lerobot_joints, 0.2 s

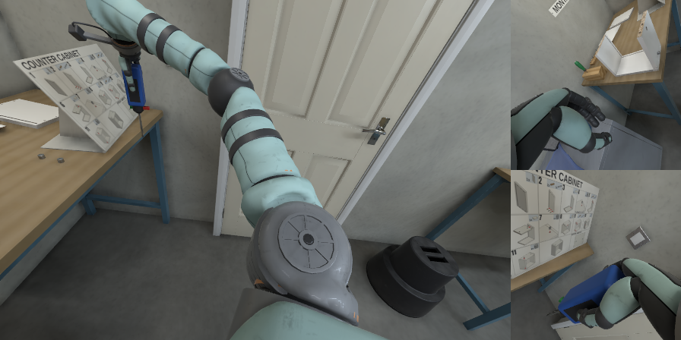R joints 104 75 -72 54 99 -106 87, 625 -529 250, 0 -1 -100, 58 -82 0, 37, tips 12 15 104, 18 64 105, 3 64 105. L joints 89 112 -39 118 141 -95 53, 402 329 303, 0 0 -100, -97 26 0, 18, tips 13 -24 104, 20 -54 105, 5 -54 105. Torso joints 197. Base. Head -70 33. Camera 122 -82 452, 19 -79 -59, -92 -35 17
{"right_j1.pos": 104.1, "right_j2.pos": 75.1, "right_j3.pos": -71.7, "right_j4.pos": 54.3, "right_j5.pos": 98.9, "right_j6.pos": -105.7, "right_j7.pos": 87.2, "right_grip.pos": 46, "right_thumb_x.pos": 12.5, "right_thumb_y.pos": 14.6, "right_thumb_z.pos": 104.1, "right_index_x.pos": 18.2, "right_index_y.pos": 63.8, "right_index_z.pos": 105.3, "right_middle_x.pos": 3.3, "right_middle_y.pos": 64.4, "right_middle_z.pos": 105.0, "left_j1.pos": 89.3, "left_j2.pos": 112.2, "left_j3.pos": -39.5, "left_j4.pos": 118.4, "left_j5.pos": 141.0, "left_j6.pos": -95.5, "left_j7.pos": 53.0, "left_grip.pos": 22, "left_thumb_x.pos": 12.7, "left_thumb_y.pos": -24.1, "left_thumb_z.pos": 104.3, "left_index_x.pos": 20.0, "left_index_y.pos": -54.0, "left_index_z.pos": 105.0, "left_middle_x.pos": 5.5, "left_middle_y.pos": -54.5, "left_middle_z.pos": 105.3, "t1.pos": 196.6, "forward.pos": 0.0, "left.pos": 0.0, "turn_left.pos": 0.0, "pan.pos": -69.7, "tilt.pos": 32.8}

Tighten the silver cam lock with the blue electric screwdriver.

{"right_j1.pos": 104.3, "right_j2.pos": 75.0, "right_j3.pos": -71.7, "right_j4.pos": 54.3, "right_j5.pos": 99.0, "right_j6.pos": -106.0, "right_j7.pos": 87.4, "right_grip.pos": 28, "right_thumb_x.pos": 13.6, "right_thumb_y.pos": 31.9, "right_thumb_z.pos": 100.3, "right_index_x.pos": 17.8, "right_index_y.pos": 51.2, "right_index_z.pos": 102.9, "right_middle_x.pos": 3.4, "right_middle_y.pos": 56.8, "right_middle_z.pos": 103.0, "left_j1.pos": 89.2, "left_j2.pos": 112.5, "left_j3.pos": -39.6, "left_j4.pos": 118.4, "left_j5.pos": 141.1, "left_j6.pos": -95.1, "left_j7.pos": 52.6, "left_grip.pos": 22, "left_thumb_x.pos": 12.5, "left_thumb_y.pos": -24.0, "left_thumb_z.pos": 104.4, "left_index_x.pos": 20.1, "left_index_y.pos": -54.2, "left_index_z.pos": 105.1, "left_middle_x.pos": 5.4, "left_middle_y.pos": -54.3, "left_middle_z.pos": 105.5, "t1.pos": 196.7, "forward.pos": 0.0, "left.pos": -0.4, "turn_left.pos": 0.0, "pan.pos": -69.7, "tilt.pos": 32.8}
